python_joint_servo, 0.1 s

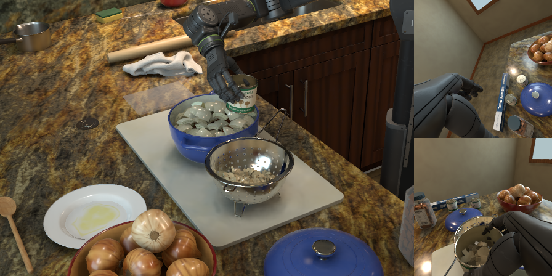R joints -48 45 59 108 114 -74 -9, 295 -444 230, 1 69 -72, 100 0 2, 60, tips 12 5 105, 17 78 106, 3 78 105, -11 77 102, -23 76 91. L joints 161 3 -112 84 127 -77 70, 404 -82 599, 0 0 -100, -100 0 0, 81, tips 13 10 103, 18 -89 104, 3 -90 105, -11 -90 102, -24 -88 86. Torso joints 907. Camera 1559 -98 890, -81 -28 -52, -30 95 -5
right.servo_j([-0.843, 0.792, 1.023, 1.887, 1.981, -1.284, -0.162])
right.gripper.move(0.060)
right.move_thumb(0.012, 0.005, 0.105)
right.move_index(0.017, 0.078, 0.106)
right.move_middle(0.003, 0.078, 0.105)
right.move_ring(-0.011, 0.077, 0.102)
right.move_little(-0.023, 0.076, 0.091)
left.servo_j([2.813, 0.044, -1.958, 1.467, 2.221, -1.338, 1.224])
left.gripper.move(0.081)
left.move_thumb(0.013, 0.010, 0.103)
left.move_index(0.018, -0.089, 0.104)
left.move_middle(0.003, -0.090, 0.105)
left.move_ring(-0.011, -0.090, 0.102)
left.move_little(-0.024, -0.088, 0.086)
torso.move(0.907)

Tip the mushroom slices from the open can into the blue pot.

right.servo_j([-0.906, 0.878, 1.121, 1.738, 1.967, -1.332, -0.389])
right.gripper.move(0.045)
right.move_thumb(0.013, 0.036, 0.100)
right.move_index(0.017, 0.065, 0.107)
right.move_middle(0.003, 0.068, 0.104)
right.move_ring(-0.010, 0.071, 0.102)
left.servo_j([2.814, 0.045, -1.958, 1.465, 2.222, -1.341, 1.222])
torso.move(0.906)
